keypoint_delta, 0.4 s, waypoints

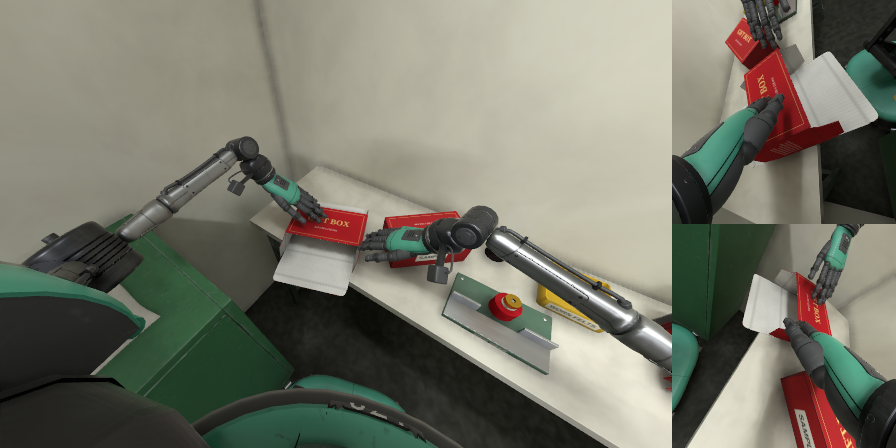R 139 485 281, 5 100 -3, -81 6 58, 27, tips 55 104 74, 27 144 97, 5 148 108, -17 145 97, -40 123 86. L -156 483 451, -18 98 3, -98 -19 8, 32, tips 55 -104 74, 27 -144 96, 6 -158 96, -17 -145 97, -40 -123 86. Base. Head 15 45. Camera 1353, -1 75 66, 100 2 0

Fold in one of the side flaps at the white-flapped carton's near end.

R496562441483503496494498521t500500500i499500501m500507493r500500500l500501499 L501503500498500498489500500t500500500i499501500m497509511r500500500l500499499 B500500500
